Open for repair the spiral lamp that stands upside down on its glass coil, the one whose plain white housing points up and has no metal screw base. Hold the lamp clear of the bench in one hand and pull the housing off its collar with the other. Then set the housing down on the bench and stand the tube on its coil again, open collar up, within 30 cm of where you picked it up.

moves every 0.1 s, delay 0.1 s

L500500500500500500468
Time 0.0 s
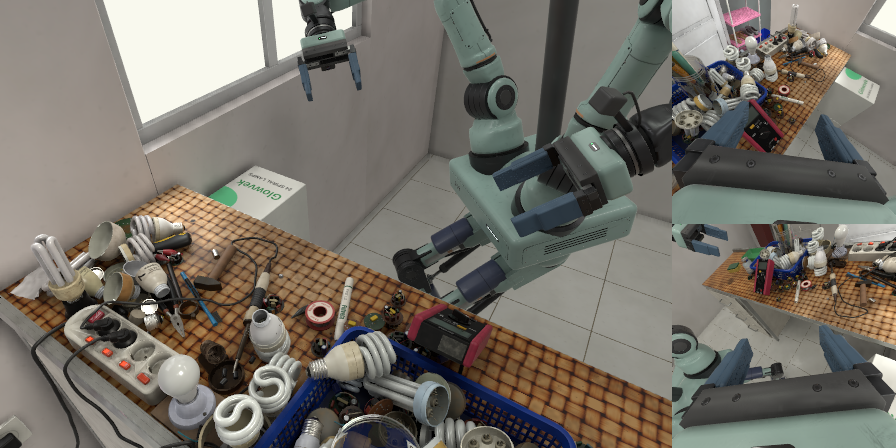C540 R498596466519553417402518489094e559555535 L555592362416555504506502600094e630544428

L495502499
L488504497501499499500
L476508495502498499500
L465512492504496498500
L455517490504496497500
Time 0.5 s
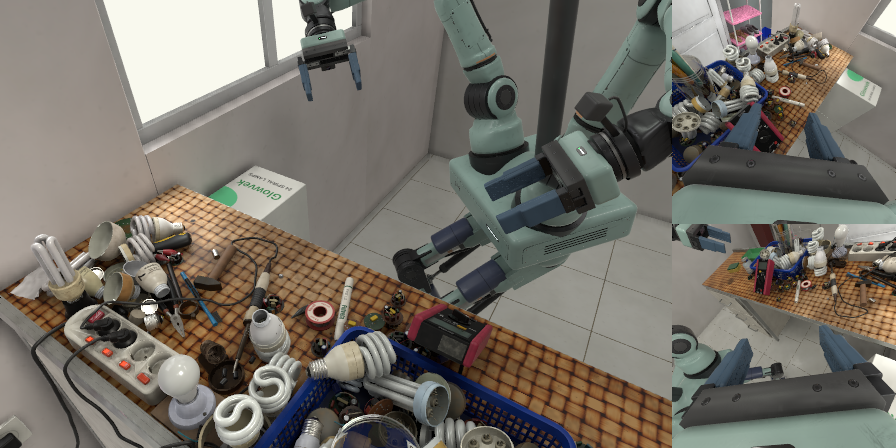C540 R499596466519553417402518489094e559555535 L548595361417556503504500600062e627544425

L448519487505495497500
L444520487505495497500
L443520487505494497500
L443520487505494497500
L443520487505494497500
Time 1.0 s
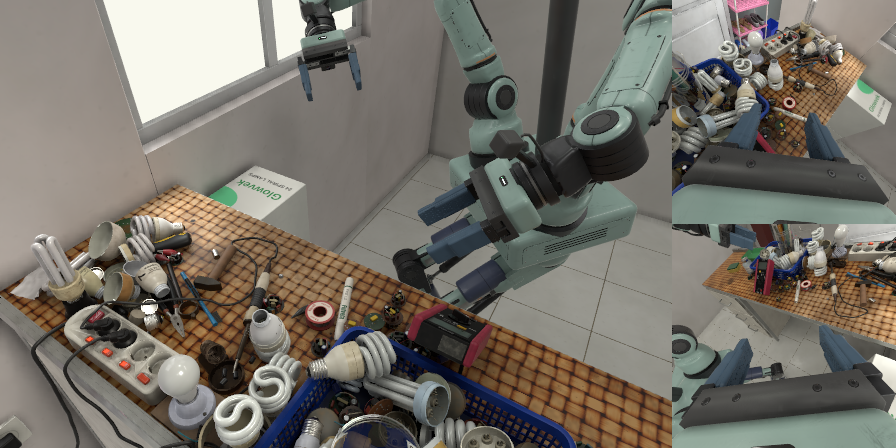C540 R498596466519553417402518489094e559555535 L525603356420560501496492600062e615546412

L442520487505494497500
L442520487505494497500
L442520487505494497500
L443520487505495497500
L445519487505495497500
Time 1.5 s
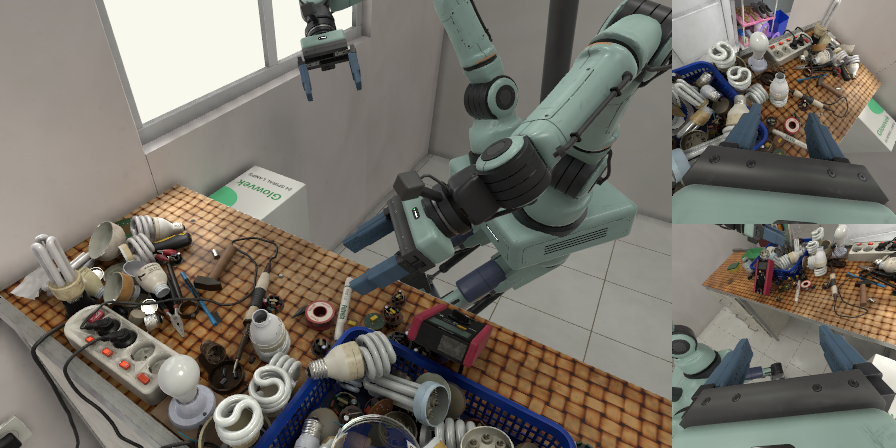C540 R498596466519553417402518489094e559555535 L499612350423564500487485598062e599554398

L449518488504495497500
L458515490503495498500
L471511493502497498500
L483506495501498499500
L491503497
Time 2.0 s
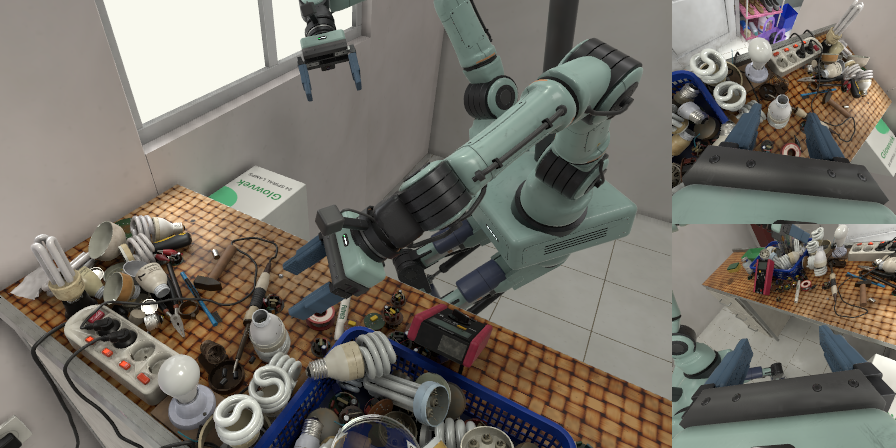C540 R498596466519553417402518489094e559555535 L483618347426567499482481596062e586564390

hold
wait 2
L499500500
L495504500
L490509500
L484516499
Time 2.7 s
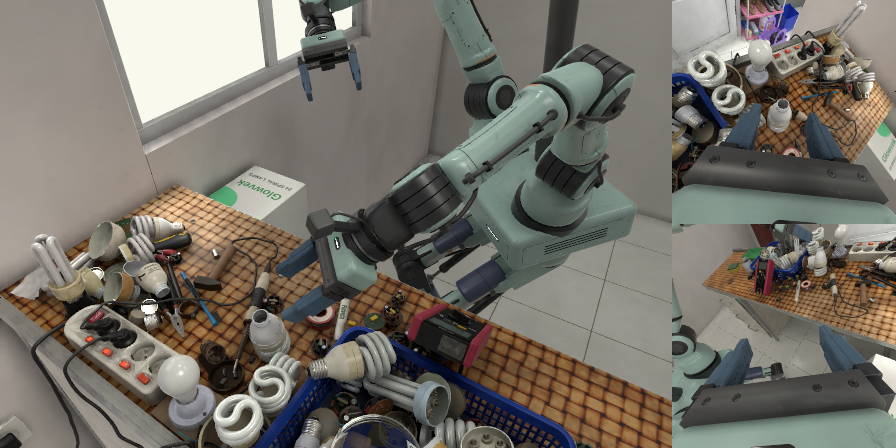C540 R499596466519553417402518489094e559555535 L481619347426567499481481596062e584565390

L479520499
L477522500
L477521500
L480518499
L485514499
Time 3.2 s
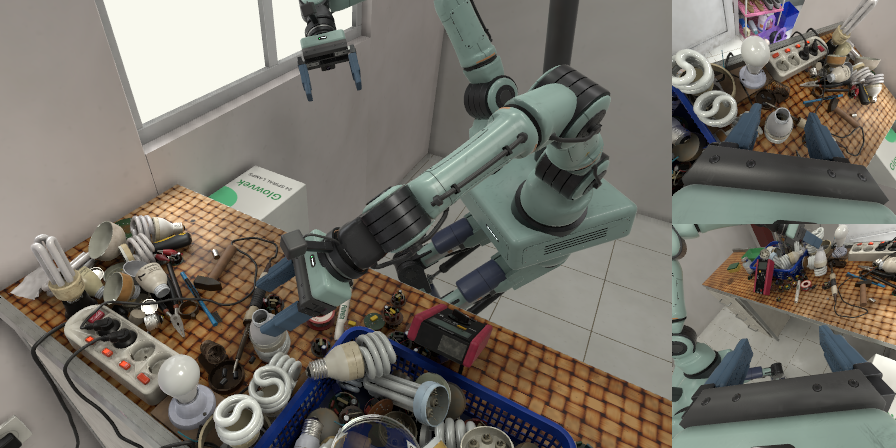C540 R498596466519553417402518489094e559555535 L472628347426567499481481596062e576573387

L491509500
hold
L499501500
L500500500500500500460
L500500500501500500460
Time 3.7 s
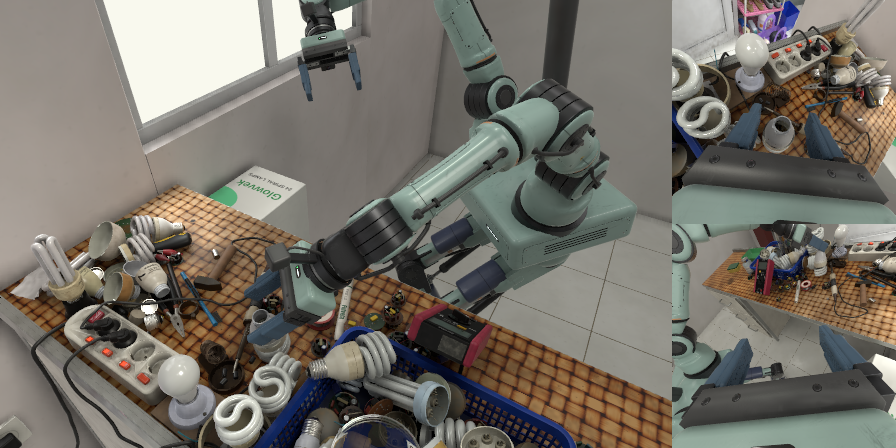C540 R498596466519553417402518489094e559555535 L469631347426567499481481596062e574575387

L500500500501500500460
L500500500500500500471
L500500500
hold
hold
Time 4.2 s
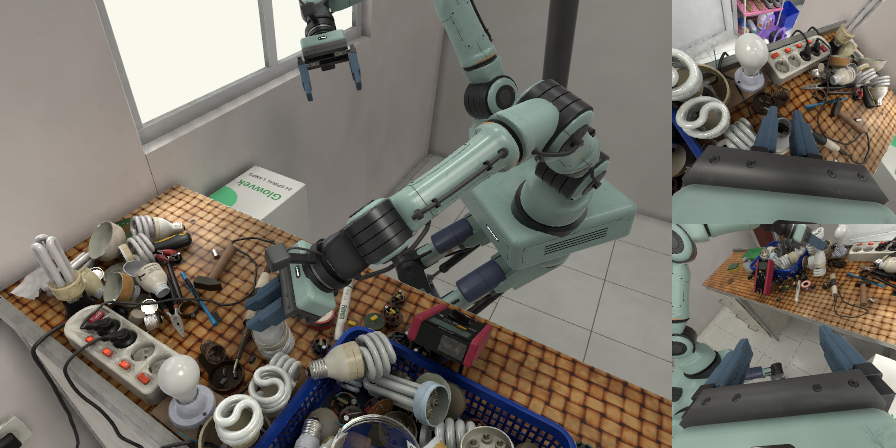C540 R498596466519553417402518489094e559555535 L469631347426567499481480596020e574575387

hold
L500491499
L500480499
L500464500
R500500499500500500490 L501456503
R499503492500501501500 L503454511499504501500
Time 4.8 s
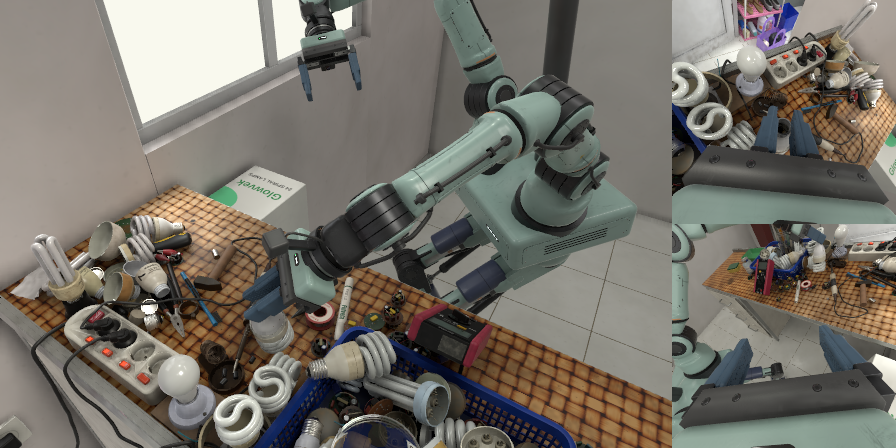C540 R498596466519553417402518489092e559555535 L469621347426567499481481596020e574573389

R497507483501501502500 L505459522498509502500
R495512469501502503500 L509473536497515503500
R492517457502503504500 L511487547496520503500
R491520447502505504500 L513498553495522503500
R490522442503505505500 L514501556495523504500
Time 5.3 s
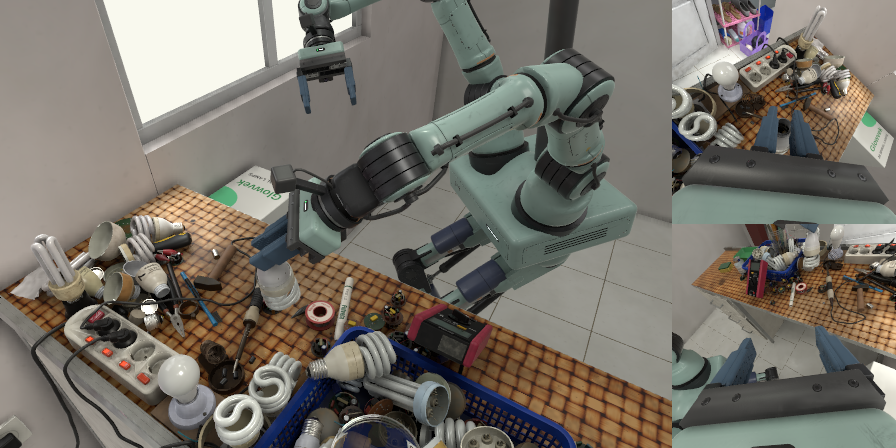C540 R496601452513555418401514493084e556556530 L473610362424564512503485599020e582565392

R490523441503505505500 L515503556496523504500
R490523440502505506500 L515503556496523504500
R489523440502505506500 L515503556495523504500
R489522440502506506500 L515503555495523504500
R490521443502505506500 L515503553495523503500
